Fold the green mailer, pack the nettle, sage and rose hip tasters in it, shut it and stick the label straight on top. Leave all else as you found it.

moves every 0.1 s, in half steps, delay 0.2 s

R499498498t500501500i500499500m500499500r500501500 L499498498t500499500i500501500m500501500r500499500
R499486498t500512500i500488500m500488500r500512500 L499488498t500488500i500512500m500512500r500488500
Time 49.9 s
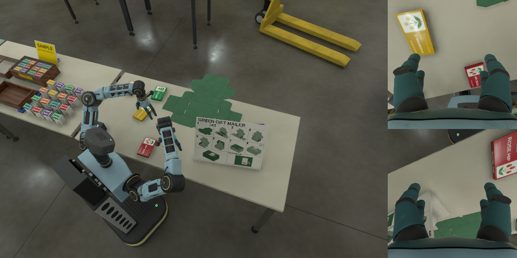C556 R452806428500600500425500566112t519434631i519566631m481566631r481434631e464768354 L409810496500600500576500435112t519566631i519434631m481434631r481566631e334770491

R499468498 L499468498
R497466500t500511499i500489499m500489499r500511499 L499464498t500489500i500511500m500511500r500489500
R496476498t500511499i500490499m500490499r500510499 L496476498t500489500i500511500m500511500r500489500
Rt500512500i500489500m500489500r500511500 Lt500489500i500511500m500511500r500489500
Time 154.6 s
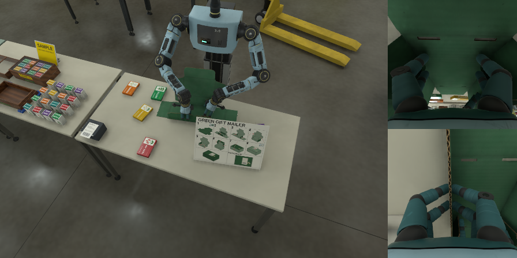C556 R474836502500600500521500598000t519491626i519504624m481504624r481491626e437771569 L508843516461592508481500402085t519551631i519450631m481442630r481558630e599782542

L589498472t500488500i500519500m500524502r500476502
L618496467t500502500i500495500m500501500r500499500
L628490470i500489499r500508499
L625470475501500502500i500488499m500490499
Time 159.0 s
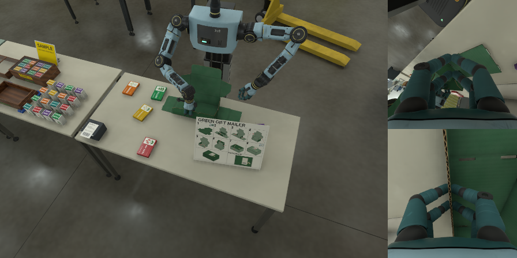C556 R480836510500600500535500594000t519490626i519503625m481505625r481492627e437774572 L569822532450586510542535416000t519504631i519492631m481494631r481507631e642718553

L410552547544428512500m500504498
L404546546540434510500
L396536542532446508500t500497499e477636558
L387520536519468505500
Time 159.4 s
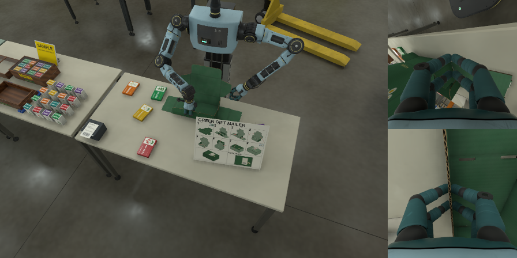C556 R480836510500600500535500593000t519490626i519503625m481505625r481492626e436774572 L554831541439579509567557453000t519505631i519492631m481494631r481507631e644738557

L393506524
L424496503
L459492489500498500500i500504498
L481492479
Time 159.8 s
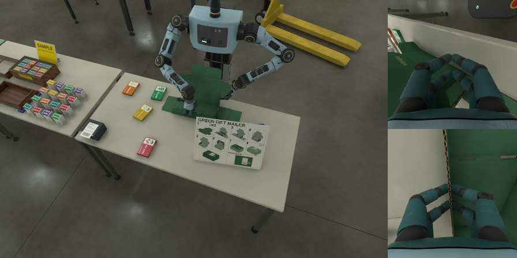C556 R480836510500600500535500594000t519490626i519503625m481505625r481492627e437774572 L535835546435576506572564473000t519505631i519492631m481494631r481507631e638762566

L487492477t500498498
L489492476
L491494479t500498499
L493496488
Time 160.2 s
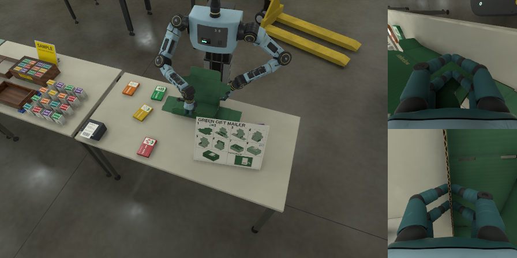C556 R480836510500600500535500593000t519490626i519503625m481505625r481492627e437774572 L531833542435576505572564474000t519505630i519492631m481494631r481507631e634768566

L504498499
L533502517
L564504524m500503498
L588504513
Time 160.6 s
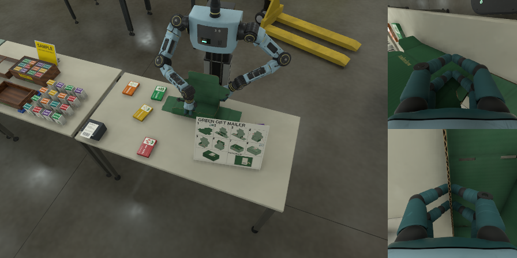C556 R480836510500600500535500594000t519490626i519503625m481505625r481492626e437774572 L531833541435576505572564474000t519505631i519492631m481494631r481507631e633769565

L598504490506496501500
L592506459517484499500
L584508436529474498500m500504499
L576508419536466498500
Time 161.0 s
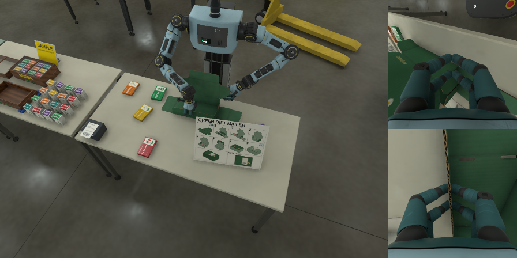C556 R480836510500600500535500593000t519490626i519503625m481505625r481492627e437774572 L546834542435576506573564476000t519505631i519492631m481493630r481507631e641754563

L571506412537464502500
L569506412527464512500
L566508415511464524500i500503498r500497498
L566512415492466536500e500538543
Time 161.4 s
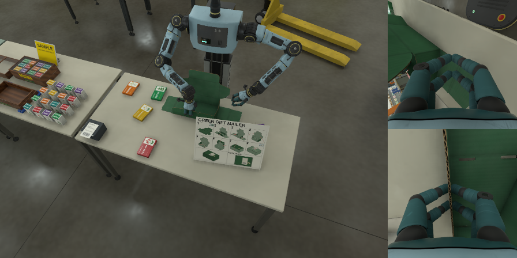C556 R480836510500600500535500593000t519490626i519503625m481505625r481492626e436774572 L560835528434574509575566504000t519505631i519492631m481494631r481507631e643745559

L566516415478464544500e491576570
L570518414471462548500e471612593
L564516426472466542500t500498499e451622588
L540512454481476527500
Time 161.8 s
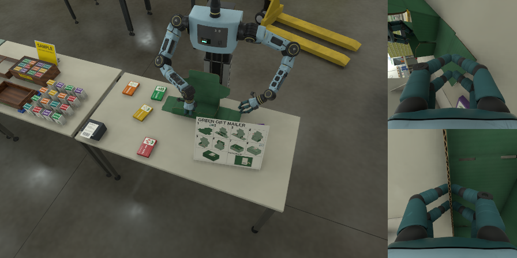C556 R480836510500600500535500593000t519490626i519503625m481505625r481492626e436774572 L571837512419558492556581515000t519505631i519492630m481494631r481507630e643751565

L517508482
hold
hold
hold
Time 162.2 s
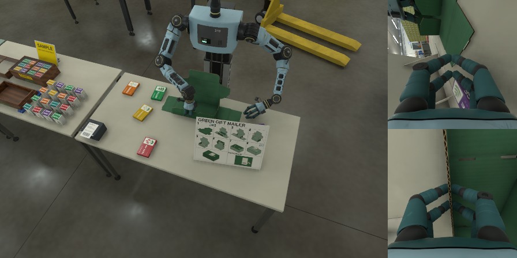C556 R480836510500600500535500593000t519490626i519503625m481505625r481492626e437774572 L578838504413542475541591512000t519505631i519492630m481494631r481507630e636767576

hold
hold
L497500500
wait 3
R496510508500502493500
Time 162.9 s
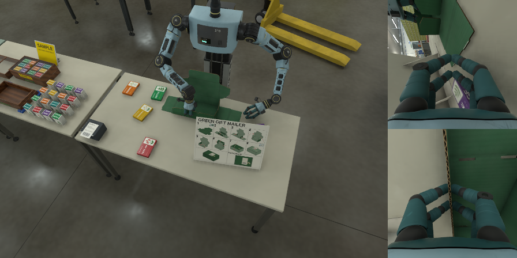C556 R480836510500600500535500593000t519490626i519503625m481505625r481492626e437774572 L578838503413543475541591512000t519505631i519492630m481494631r481507630e636767576

R492500509497502487500
R489492509497500482500 L497498502
R486482508495500481500
R485476507494500479500m500481488
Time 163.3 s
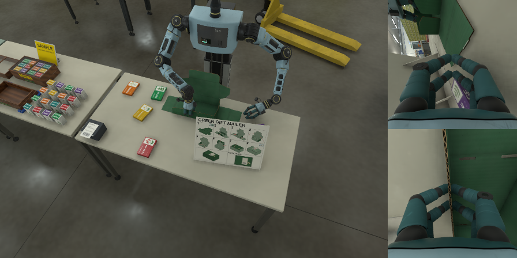C556 R480836510504600499536499593000t519490626i519503625m481505625r481492627e435774574 L578839503413543475541591512000t519505631i519492630m481494631r481507630e636767576

R488474507494500482500 L495498504
R491482504496500488500 L476498508
L454498515i500503499r500497499
R498498501499500496500 L436498519498502501500t500501499i500501499m500501499r500498499
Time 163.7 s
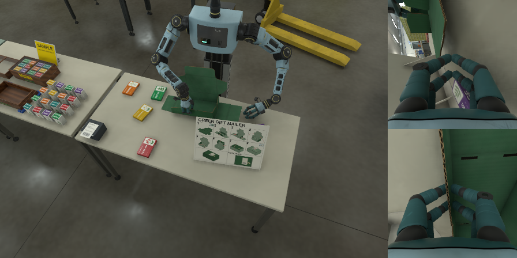C556 R478832511515599496536499593000t519490627i519503625m481505626r481492627e430774578 L577838504413543475541590512000t519505631i519492630m481494631r481507630e636767576

L429494516498504501500t500507500i500496500m500495500r500504500
R503508500502500503500 L427492513500508500500t500510501i500493501m500492501r500507501e495506486
R510518500504500509500m500479486r500522485 L427488510500510500500t500510501i500490502m500491501r500508501e496504475
R512524499504500515500 L442478504500516500500t500509501i500487502m500491501r500509501
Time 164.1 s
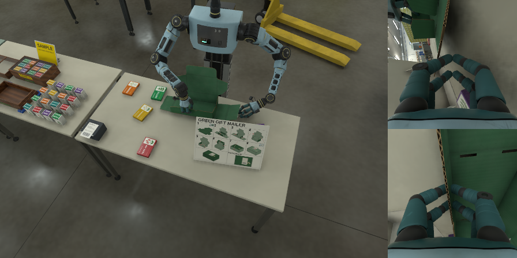C556 R477831511516599496536498593000t519490627i519503625m481506626r481492627e429774579 L567838506412542476540591511001t519509630i519492629m481492630r481509630e635769577

R512526499505502516500 L459466496500522500500t500506500i500489501m500493500r500507500
R512526499505502516500 L464456490500528500500t500515500i500478500m500484500r500516500
R510526500505500516500 L460450488500534500500t500525500i500466498m500474500r500526500
R509520506503500513500 L450450488500538500500i500466496
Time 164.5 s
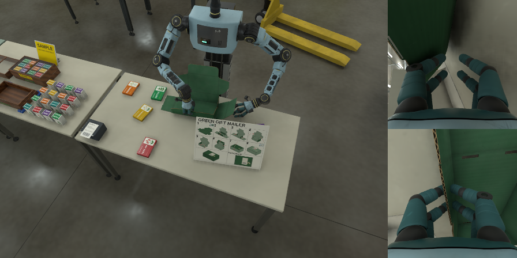C556 R479836511506600500536498593000t519489627i519502625m481505626r481493627e434774575 L556833506410542487541591506030t519523632i519476631m481479632r481521631e635768570

R509518511m500481489r500522486 L443452488499540498500t500512499i500473495
R504516515 L443462488500538497500m500494499
R505516516 L446472491500532497500i500492498
L448480495499528496500i500498500
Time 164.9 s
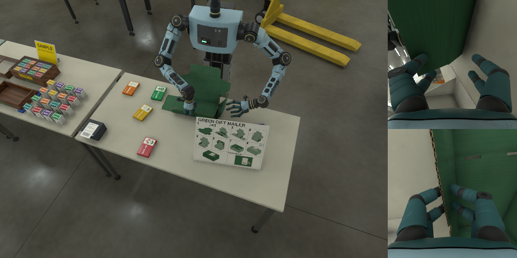C556 R480836511501600500536500593000t519489627i519501624m481504624r481492627e436774573 L548825505409542506542591497081t519543631i519446628m481458632r481542631e633768562

L451486495499526496500i500503501
L452488496499524496500i500506502
L452490496498522494500i500508503
R503518508 L445492504495516484500i500509503
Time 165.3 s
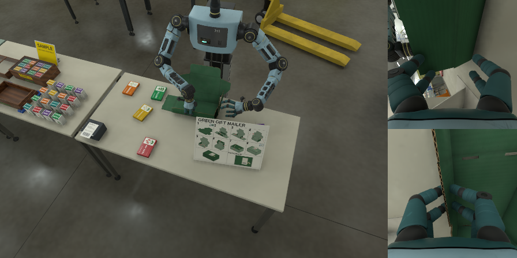C556 R480836512501600499536500593000t519489627i519501624m481504624r481492627e436774574 L539822504413544522543590490083t519543631i519444628m481457631r481543631e626772554

L441494512491508469500i500509502
L440498521486502455500i500508501
L443504521483500448500
L449512519480500445500
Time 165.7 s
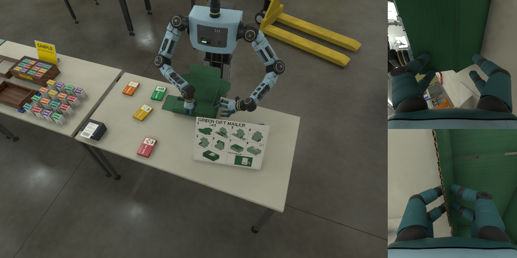C556 R480836512501600499536500593000t519489627i519501624m481504624r481492627e435774574 L530821505421555528552583483074t519543631i519453631m481457631r481543631e621773547

L457520516478500441500i500501500
L466526511478500439500
L475530507481500442500
L485522504486498458500
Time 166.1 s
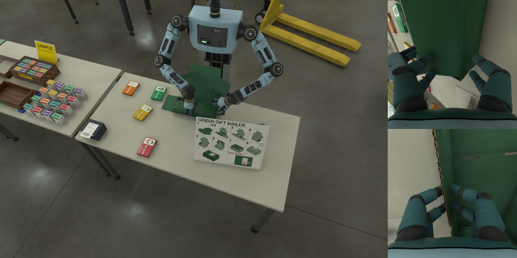C556 R480836512501600499536500593000t519489627i519501624m481504624r481492627e436774574 L522825508445581520577559474070t519543631i519457631m481458631r481543631e616771540

Lm500499500
L498504501497500492500
hold
Lm500499501
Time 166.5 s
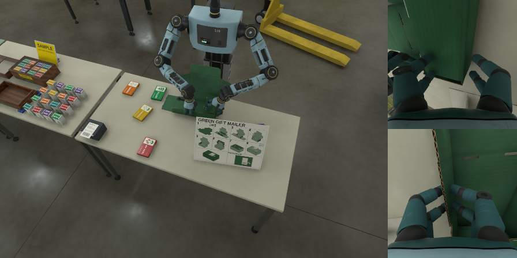C556 R480836512501600499536500593000t519489627i519501624m481504624r481492627e436774574 L519828508464592512588538471070t519543631i519457631m481457631r481543631e608772535

L501504504500500497500t500499500i500501500m500501500
L500508513498498484500t500494500i500509500m500509500r500492500
L500514523491496469500t500488500i500518499m500519499r500482499
L500518530488496459500t500480497i500531494m500531494r500470494
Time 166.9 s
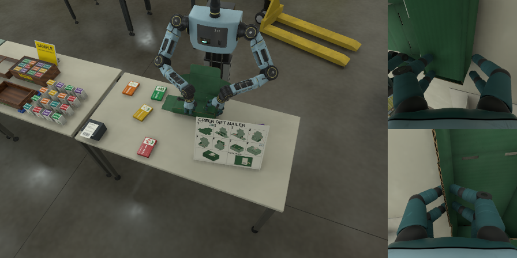C556 R480836512501600499536500593000t519489627i519501624m481504624r481492627e436774574 L519828509465593511588537470069t519543631i519458631m481458631r481543631e608772535

L502522529486496455500t500478495i500533491m500533491r500468491
L500528523489496456500t500490498i500514497m500513497r500482496e439506479
L497530515490498460500t500502501i500494502m500491502r500497500
R501512502 L493524510494500472500t500507502i500486504m500482505r500502501
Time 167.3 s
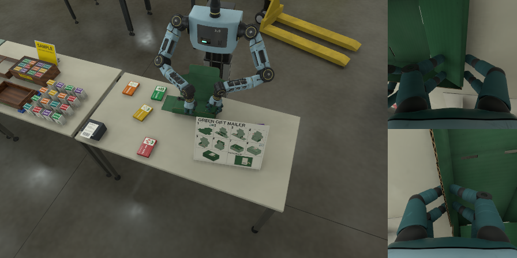C556 R481836512500600500536500593000t519488627i519501624m481505625r481492626e435775574 L521831512488599503595513471028t519527629i519483627m481484627r481528630e602773532

R501508502t500511495i500488493m500486492r500517491 Lt500507501i500485503m500484503r500504501
R501506502t500504499i500496498m500495498r500506498 Lt500505501i500489502r500503501
Rt500499500i500501500m500501500r500499500 Lr500502500
Rt500497500i500503500m500503500r500497500 L502504503i500495500m500497500
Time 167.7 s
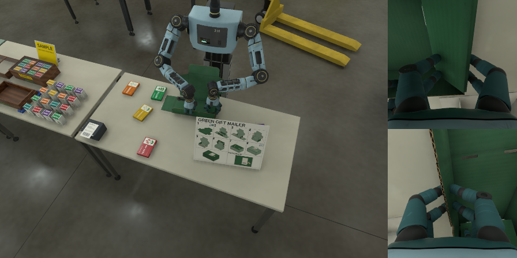C556 R481836512501600500535500594000t519488627i519502624m481506625r481492626e436774574 L520834513503600499596497472046t518533631i519471630m481470631r481533631e593774530

Rt500496500i500504500m500504500r500496500 Li500497500r500501500
Ri500503500
Rt500499500
Rt500499501i500508503m500505503r500496502 Lm500499501
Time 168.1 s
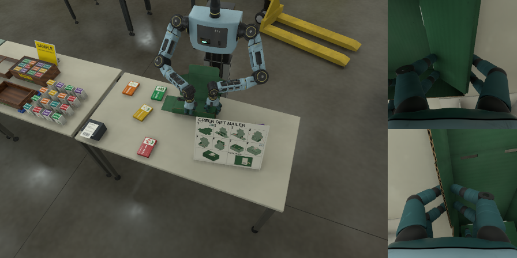C556 R481837512500600501536499593005t519484628i519505625m481509625r481489627e436775574 L520834513503600499596497471054t518535631i519465631m481466631r481535631e593774530

Rt500496502i500512504m500508504r500493503 Li500499501
Rt500495503i500513505m500510505r500492504 Lm500499501r500499500
R500496500t500495502i500510504r500493503 Li500500501
R500470500500496500500i500507502m500506502r500495501 Li500501500
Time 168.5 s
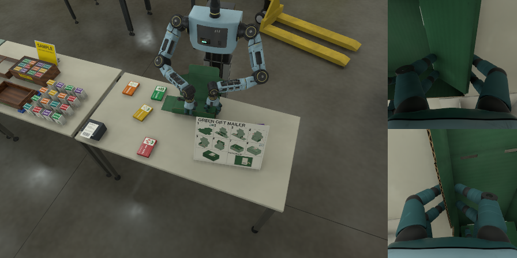C556 R481837512500600501536499593016t519481629i519514628m481515628r481484629e436775574 L520834514503600499596497471055t518535631i519464631m481465631r481535631e593774530

R500440497500490500500i500504501
R499418496500486500500
R499418496500486500500 Li500502500
R499442498i500501501r500499501
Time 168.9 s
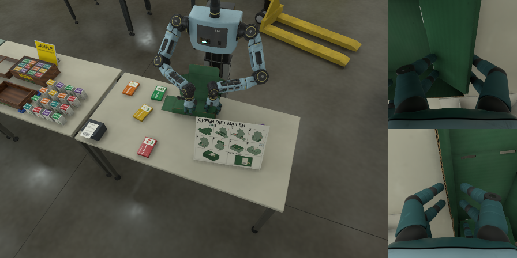C556 R481830512500600501533499594028t519478631i519522630m481522630r481478631e435773573 L520835514503600499596497471055t518535631i519464631m481465632r481535631e593774530

hold
R501490502
hold
Li500502500
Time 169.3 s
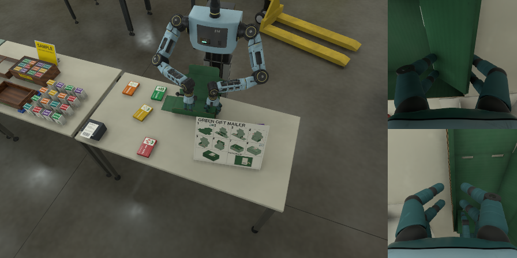C556 R480821511500600500528500596029t519478631i519523631m481522631r481477631e433770571 L520835514503600499596497471055t518535631i519464631m481465632r481535631e593774530

hold
Li500503499m500501499
R500500503
R498500504 L504500502
Lr500498501
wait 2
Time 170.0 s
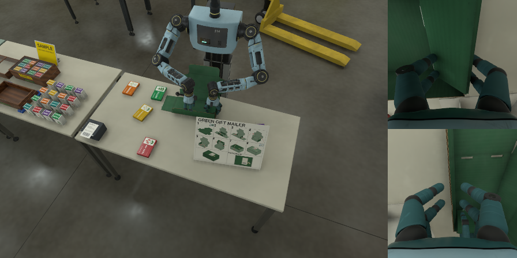C556 R480821511500600501528499596029t519478631i519523631m481522631r481477631e433770571 L520835514503600499596497471054t518535631i519465631m481465631r481535631e593774530

R495532506500496500500i500498499r500502499 Lr500498500
R487562510500492500500t500504499i500491498m500494499r500509498 Li500503500
R486570511500492500500t500503501i500497500m500497501r500504500
R489556511t500506498i500490497m500491497r500510497 Lr500498499
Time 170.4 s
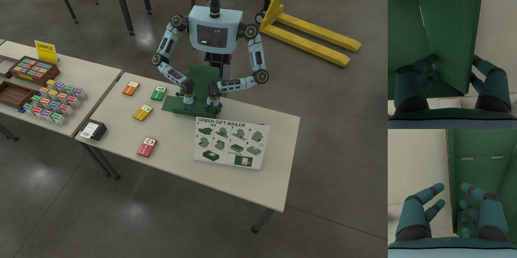C556 R480824512500600501527499596028t519478631i519522631m481522631r481478631e433770571 L521835514503600499596497472054t518535631i519465631m481465631r481535632e594774530

R494536509t500503501i500499501m500498501r500501501
R499524508t500504499i500493498m500493498r500507498
R502518506t500511496i500484493m500484493r500516493
R501516504t500501500i500498500m500498500r500502500
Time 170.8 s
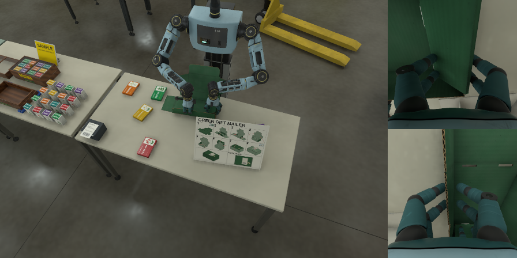C556 R478834513500600501524499597016t519483630i519515630m481516630r481485630e433773574 L521835514503600499596497472054t518535631i519465631m481465631r481535631e594774530

Rt500507498i500490496m500490496r500511496 Li500503501
Rt500512494i500481490m500483491r500520489
Rt500514493i500480488m500481489r500522487
R501500502t500512494i500479487m500481488r500524486 Li500502500
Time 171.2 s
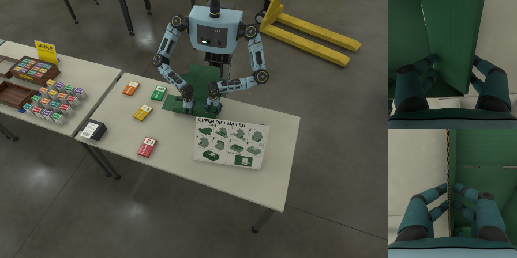C556 R478836514500600501524499597000t519492628i519507627m481506627r481492628e433774575 L521835514503600499596497471053t518535631i519466631m481465631r481534631e594774530

R501500502500498500500t500513493i500476484m500478486r500526483 Li500501500r500499500
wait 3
R501504502
R501510504 Li500500499
R502512506
R503514510 Li500500499
R504516515
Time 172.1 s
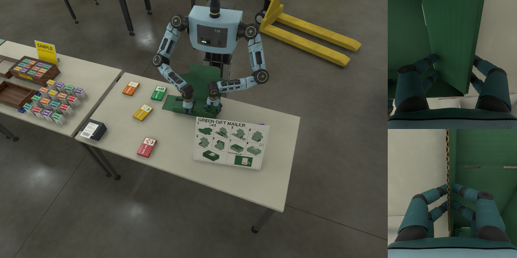C556 R478836514500600501524499597000t519493627i519506627m481505626r481492628e433774575 L521835514503600499596497471053t518535631i519466632m481465631r481535631e594774530

R505516519
hold
hold
Lr500498500
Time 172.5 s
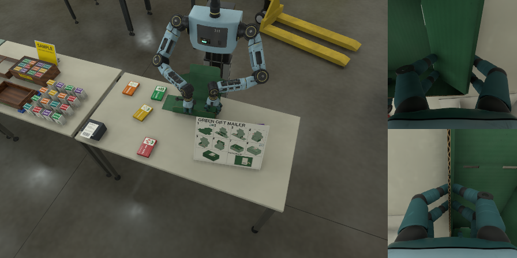C556 R478836515500600500524500597000t519493627i519505627m481505626r481492628e432774576 L521835514503600499596497471053t518535631i519466631m481465631r481535631e594774530

hold
hold
L504508509498498494500t500497499i500504500m500504500r500495499
L508518514496496488500t500491498i500514498m500514498r500486497
L509522516496496485500t500493499i500512499m500511499r500488498
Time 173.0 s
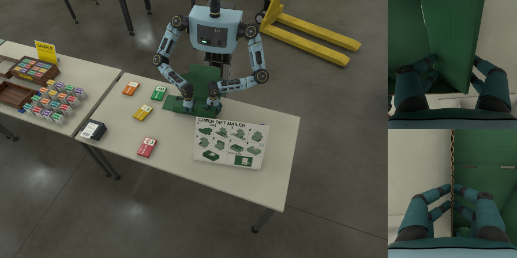C556 R479836516500600500524500597000t519493627i519506627m481505626r481492627e432774576 L521835514503600499596497472053t518535631i519466631m481466631r481535631e594774530

L509522511497498487500t500494500m500509499r500490499
L508518507498498491500t500495500i500505499m500505499r500491499
L508518504498500494500t500495499i500505499m500505499r500490498
L507518502499500496500t500495499i500505499m500505499r500491498
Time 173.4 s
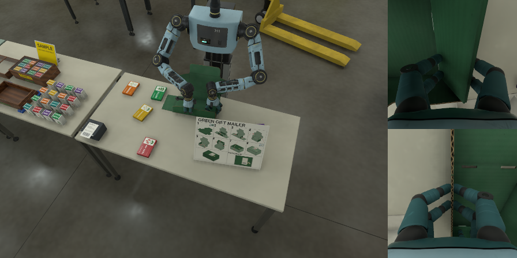C556 R479836516500600500524500597000t519493627i519506627m481505626r481492627e432774576 L523838516511599497596489474036t518528630i519475630m481476630r481527630e591775531

L507518500i500506499m500506499r500491498
L507518500t500496499i500506499m500506499r500490498
L510518500t500495499i500507499m500507499r500489498
Lt500495499i500507499m500507499r500489497
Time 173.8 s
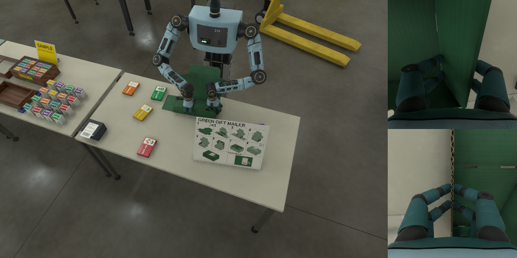C556 R479836516500600500524500597000t519493627i519506627m481505626r481492627e432774576 L523840516513599497596487474029t518524630i519479629m481479629r481524629e591776531

L507516500t500495499i500508499m500508499r500488497
Li500511497m500511497r500487496
Lt500494499i500512497m500512497r500486496
Lt500493498i500513496m500512496r500485495
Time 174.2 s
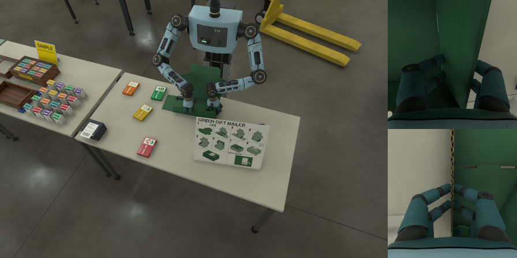C556 R479836516501600500524500597000t519493627i519505627m481505626r481492627e432774576 L524840516512599496596487474026t518523629i519480628m481480628r481522629e591776531

Li500513496m500513496r500484495
Lt500492497i500514495m500514495r500483494
Lt500491497i500515495m500515495r500481493
Lt500490497i500516494m500516494r500480493
Li500517494m500517494r500479493
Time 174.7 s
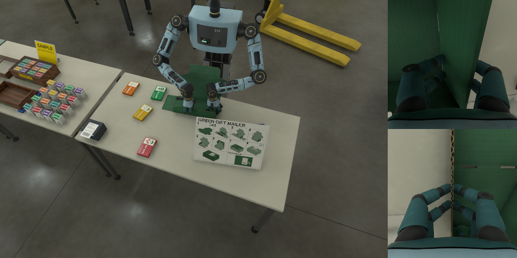C556 R479836516501600500524500597000t519493627i519506627m481505626r481492627e432774576 L524840516513599496596487474025t518522629i519481628m481481628r481522629e591776531

Lt500489497i500519494m500518494r500478492
L507512500t500488496i500520493m500519493r500477491
L510514500502500503500i500521492m500521492r500476490
L514514499503500510500t500487496i500522491m500521491r500475490
L519514498505500514500t500487495i500523490m500523490r500474489
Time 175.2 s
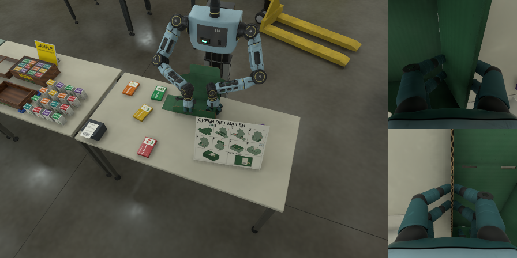C556 R479836516501600500524500597000t519493627i519506627m481505626r481492627e432774576 L524841516513599496596487474024t518521629i519482628m481482628r481521629e591776531

L520514497505500514500t500486495i500524489
Li500526488m500526488r500474488
hold
L514514499500500500500
